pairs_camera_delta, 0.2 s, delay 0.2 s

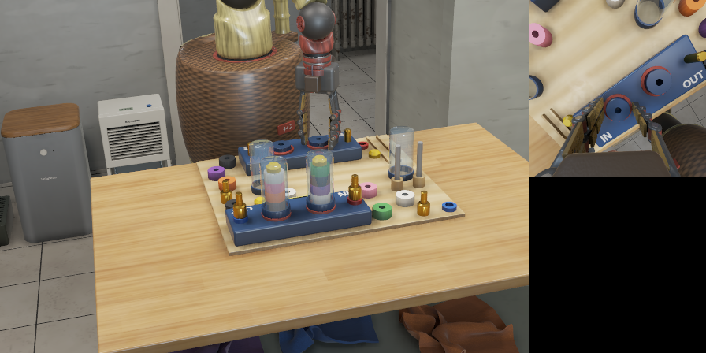R 127 -93 1791, 5 90 43, -93 -11 34, 57. Base. Camera 769, -6 -90 -44

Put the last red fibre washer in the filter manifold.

position x=+0 y=+2 z=+1 rotation rx=-0.1 ry=+0.1 rz=-0.1 grip=+15 | base forward=+0 left=+0 turn_left=+0.0
